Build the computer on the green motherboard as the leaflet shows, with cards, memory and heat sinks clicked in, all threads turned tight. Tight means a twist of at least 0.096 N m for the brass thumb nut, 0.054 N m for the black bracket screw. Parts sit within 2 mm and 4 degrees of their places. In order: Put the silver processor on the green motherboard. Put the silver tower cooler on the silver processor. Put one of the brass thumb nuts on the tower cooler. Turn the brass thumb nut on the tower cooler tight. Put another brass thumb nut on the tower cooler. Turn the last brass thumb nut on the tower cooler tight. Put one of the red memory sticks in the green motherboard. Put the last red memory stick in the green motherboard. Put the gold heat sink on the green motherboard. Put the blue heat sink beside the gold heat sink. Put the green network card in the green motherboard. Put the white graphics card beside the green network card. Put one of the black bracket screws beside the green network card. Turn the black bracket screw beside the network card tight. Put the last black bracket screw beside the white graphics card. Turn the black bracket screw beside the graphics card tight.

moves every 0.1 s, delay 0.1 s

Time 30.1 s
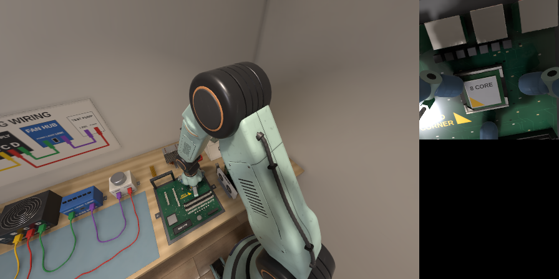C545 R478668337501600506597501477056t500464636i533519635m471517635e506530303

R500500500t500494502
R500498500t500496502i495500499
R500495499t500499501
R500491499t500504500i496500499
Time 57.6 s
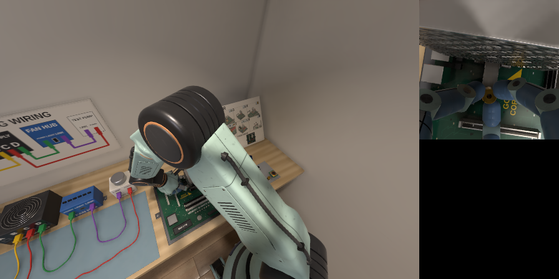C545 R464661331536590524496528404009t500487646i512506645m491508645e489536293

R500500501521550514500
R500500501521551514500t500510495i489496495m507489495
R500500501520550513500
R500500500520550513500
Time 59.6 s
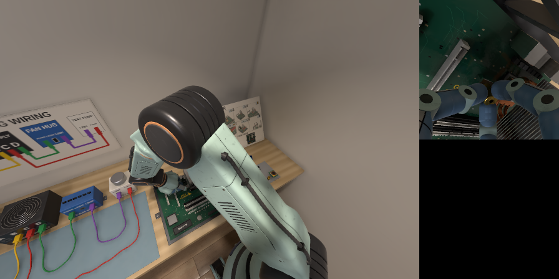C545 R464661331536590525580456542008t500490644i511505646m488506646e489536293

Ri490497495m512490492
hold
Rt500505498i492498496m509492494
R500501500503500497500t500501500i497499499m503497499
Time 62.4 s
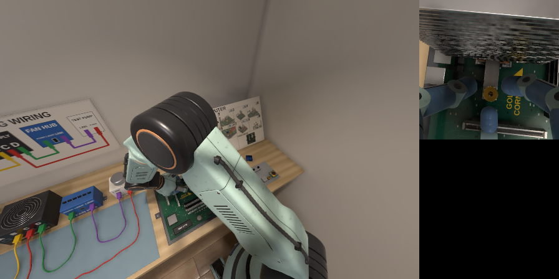C545 R463661331541586530521523405029t500478646i520511646m480511647e486538292

R500500500477451483500
R500500500477451484500
R500500499479455485500
R500500500487472491500
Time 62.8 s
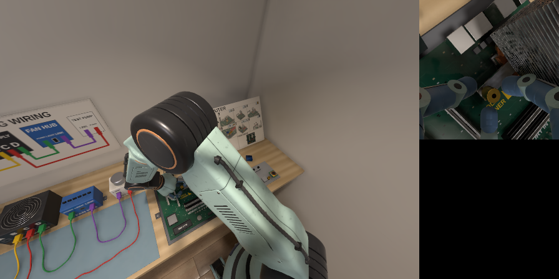C545 R463661331541586529584477450029t500478646i520511646m480511647e486538292

hold
hold
hold
R502500501498500503500t500511500i490495500m510494500
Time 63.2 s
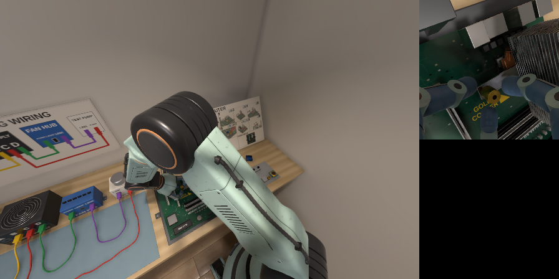C545 R463661331540587529587473458029t500478646i520511646m480511647e486538292

R503500501495500505500
R503500501496500504500t500502499i497498499m504498498
Rt500504498i493496496m507496496
Rt500506497i491495495m509495495
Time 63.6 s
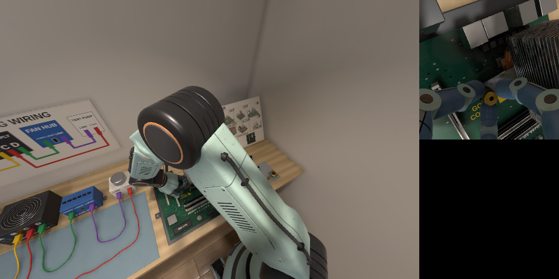C545 R464661331536590525588476460013t500486646i513507646m488507646e489536293

R499500500501504501500t500504499i495497498m505497498
R500500500508521506500t500503499i493497497m505497498
R500500500516540511500t500504498i491496496m507496496
R499500500520549513500t500505497i490496495m508494495
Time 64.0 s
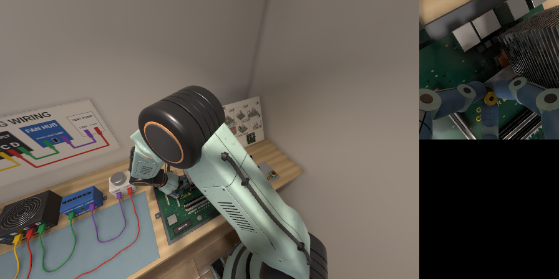C545 R464661331536590525578485440011t500487646i513506646m489507646e489536293

R499500500520549513500t500506496i489496494m509493494
R499500500520550514500t500507496i487495493m509492494
R500500501520550514500t500508496m509491494
R500499501521552514500m508490494
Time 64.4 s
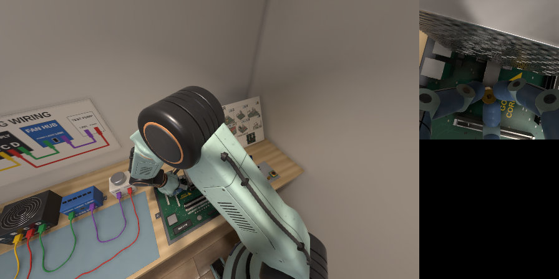C545 R464661331536590525516520403010t500487645i511506645m491509645e489536293

R500499501520551514500m507489494
R500500501521551514500t500510495i491496495m507488494
R500500501520550513500
R500499501520550513500
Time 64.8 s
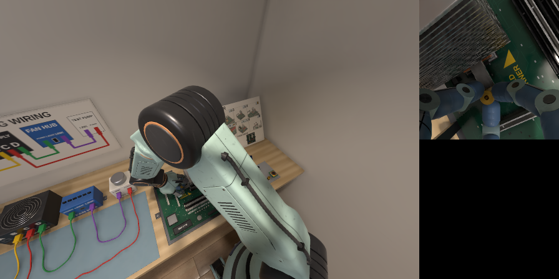C545 R464661331536590525442542431009t500486646i510505644m491507644e489536293

R500499501520550513500
R500500500521550514500i492496497m506490495
R500500500521550514500
R501500501520551514500
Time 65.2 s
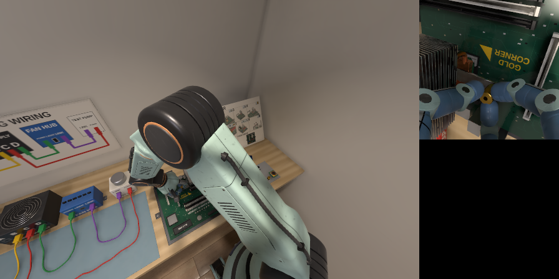C545 R464661331536590525407534513009t500486646i510505644m489506645e489536293

R501501501520551514500
R501501501520550513500
R501501500521551514500t500510495i493497497m509490493
R501501500520550514500
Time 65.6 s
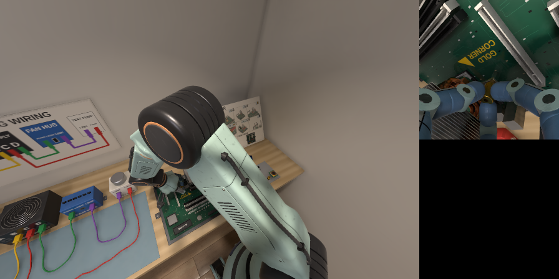C545 R464661331536590525433506574009t500487645i510505644m488506646e489536293

R501500500520551514500m511489492
R501500500520550513500
R500501500520550513500
R500501500520550514500
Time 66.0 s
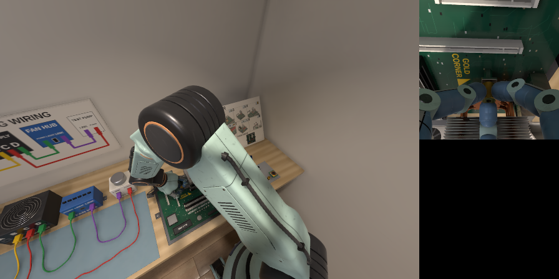C545 R464661331536590525504472596009t500488644i511505645m488506646e489536293

R500501500520550514500
R500501500521551514500t500506497i491497496
R500501500520548513500m513489491
R501501500512529508500
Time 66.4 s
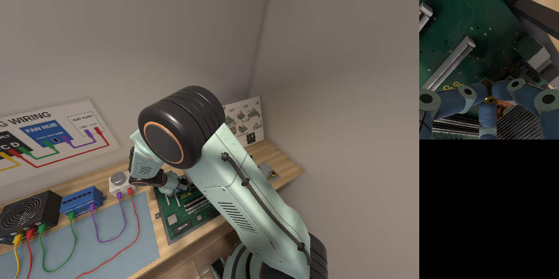C545 R464661331536590525577456547007t500490643i512506646m488501645e489536293

R501501501t500504498i488497494m513496493
Rm512499494
hold
R501500501500500499500t500503499i491497495m509499496
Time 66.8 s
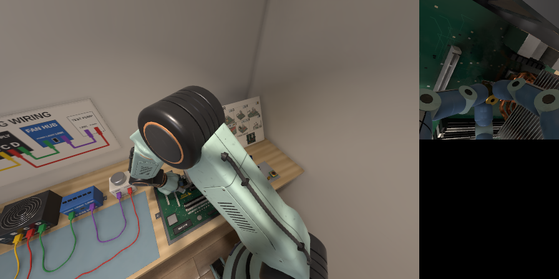C545 R464661331536590525582457538007t500490643i512506646m488500644e489536293

R500500500503500497500t500501500i497499499m503500499
R499501499503496494500t500499500i501501500m499500500
R499501500494479489500t500497500i503502500m498501500
R500500500484461485500t500495500i504502500m496502500
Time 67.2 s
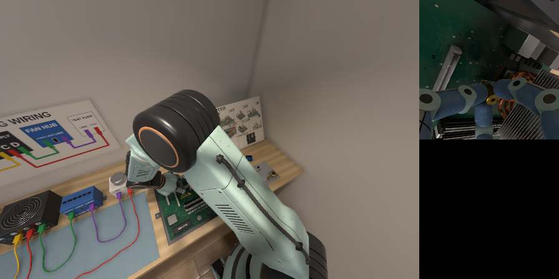C545 R464661331540587528576451542010t500489643i513507646m487501645e487537292

R500500500479453484500t500490502i506504500m494508501
R500500500477451484500t500491502m493509501
R500500500478452484500t500494502m496508501
R500500500478452484500m499504501
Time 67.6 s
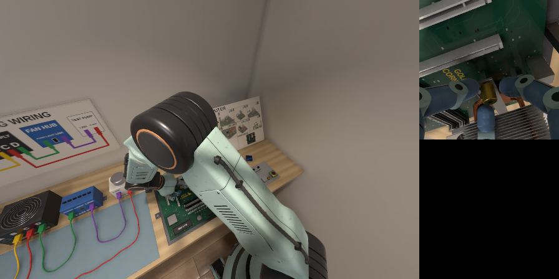C545 R464661331541586530508464593027t500479645i519510646m480509645e486538292

R500500500477451483500t500499501
R500500500477453484500m500502501
R500500500477452484500
R500500500477452484500
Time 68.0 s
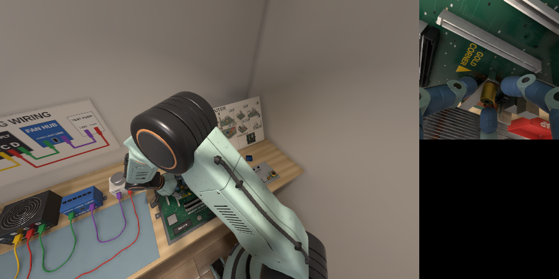C545 R464661331541587529445498583029t500478646i519511646m480511646e486538292

R500500500478452484500
R500500500478452484500m500499500
R500500500477450483500
R500500500478452483500
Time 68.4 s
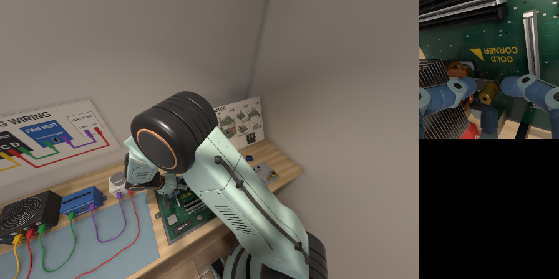C545 R464661331540587529409535521029t500478646i519511646m480511646e486537292

R499500500477451483500
R499500500477452484500
R500500500477451484500
R500500500477451484500
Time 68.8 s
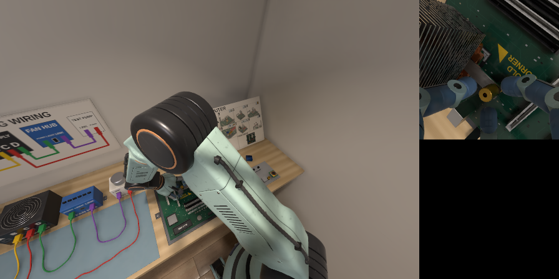C545 R463661331541587529433550445029t500478646i519511646m480511646e486538292

R500500500478451483500
R500500500478451483500
R500500499477451484500
R500500500477452484500
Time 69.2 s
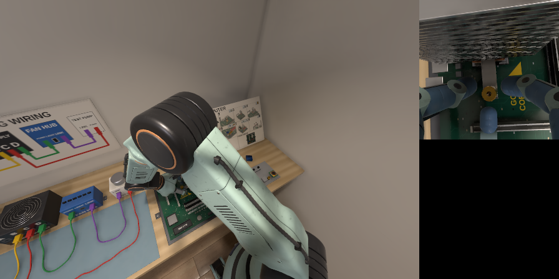C545 R463661331541586530503531405029t500478646i519511646m480511646e486538292

R500500500478452484500
R500500500478452484500
R500500500477452484500
R500500500479455485500
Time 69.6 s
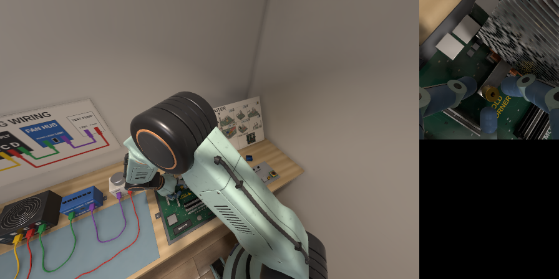C545 R463661331541587529569492428029t500478646i519511646m480511646e486538292

R500500500487471490500
R500500500496490496500
hold
hold
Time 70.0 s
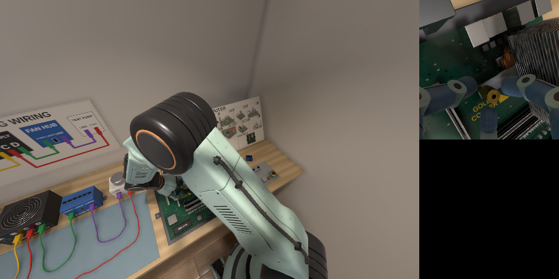C545 R463661331541586530587473459029t500478646i519511646m480511646e486538292

R501500501497500504500t500506500i495498500m505498500
R502500502495500506500i496498500m504498500
R502499502496501504500t500504499i495497498m506497498
Rt500504500i497498500m504498500
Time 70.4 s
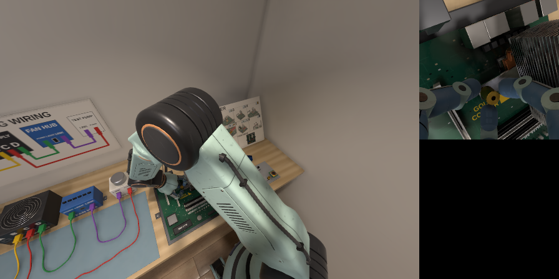C545 R464661331537590525588476459019t500483646i515509646m484509646e488536293

Rt500504501i497498501m503498501
R500500500502503501500t500504501m503499501
R501500500509520506500t500504500i501501500m504498500
R500500500516539511500t500503498i495498497m505497497
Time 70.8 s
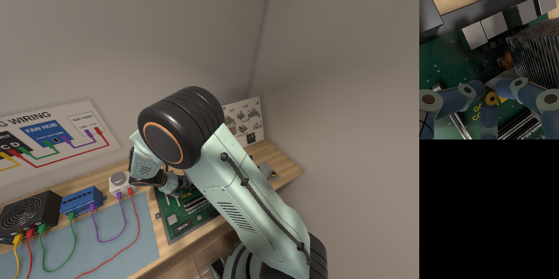C545 R464661331536590525586478454013t500487647i514508647m487508647e489536293

R500500500519549514500t500506496i491495495m508495495
R500501500520551514500t500510494i487492493m512492492
R500500500520551514500i486493493
R500500500520551514500i487495493m510493494
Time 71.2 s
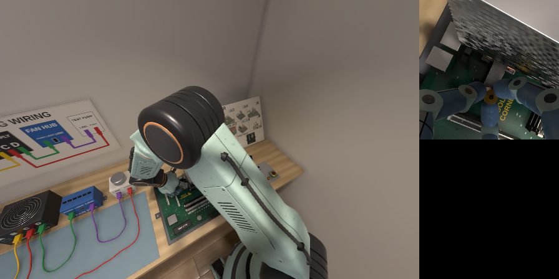C545 R464661331536590525534512407009t500488646i513506646m490507645e489536293

R500500500520550513500m509492494
R500500500520551514500m508492495
R500500500520550514500
R500499500520550513500
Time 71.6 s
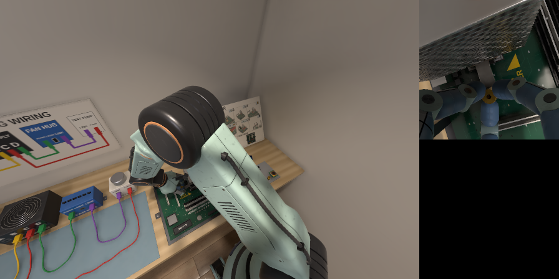C545 R464661331536590525459539418009t500487646i512505645m490506645e489536293

R500499499521551513500i488497495m507494495
R499500499521551514500
R499500500520550514500i490497496
R499500500520550514500
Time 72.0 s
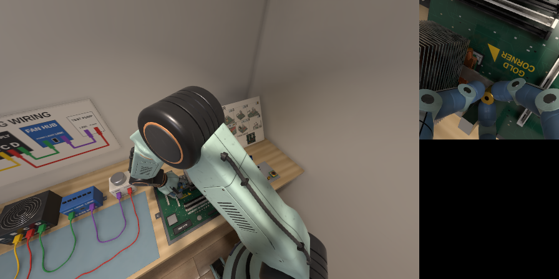C545 R464661331536590525410541484009t500487647i511505644m489504645e489536293

R499500500520550514500
R499500500521551514500
R499500500521551514500t500512494i491498497m511495495
R499500501521551514500
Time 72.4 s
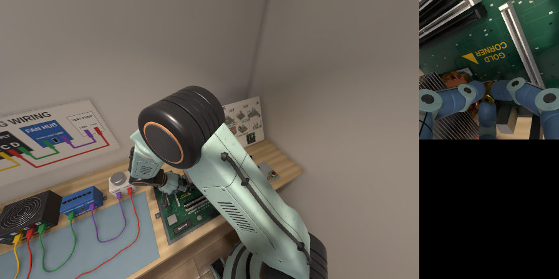C545 R464661331536590525427511567010t500487646i511504644m487506646e489536293

R499500501520551514500m512493493
R499501501520550514500
R499501501521550514500
R499501501521550514500t500509495m512491492
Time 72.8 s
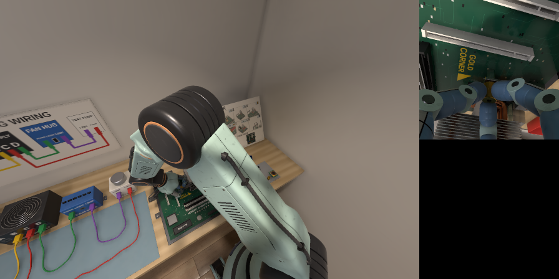C545 R464661331536590525484480597009t500489646i511505645m488506646e489536293

R499501501520550514500
R499501502520550514500i490495495
R499501502520550514500
R500500502519547513500i489494494m512494493
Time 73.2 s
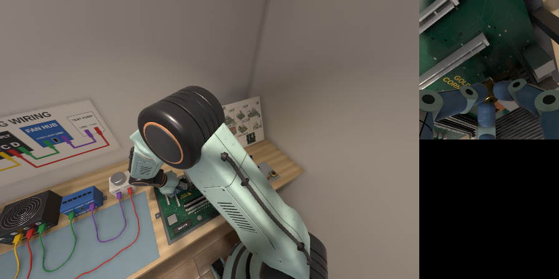C545 R464661331536590525565457562008t500490644i512507646m487504645e489536293

R500500502512529508500
Rt500506497i488494493m512496494
R501500501
R501500501500500500500
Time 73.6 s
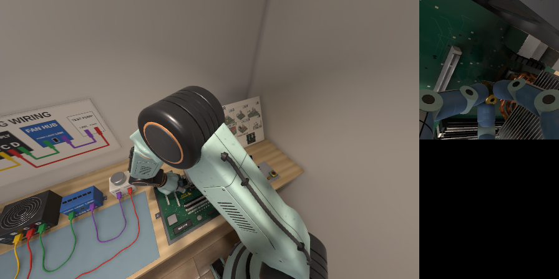C545 R464661331536590525582457538008t500490644i512506646m488504645e489536293

Rm513497494
R501501501501500499500t500505498i491496495m510498496
R500501500503499496500t500502500i497499499m503499499
R499500500503495493500t500499500i501501500m499500500
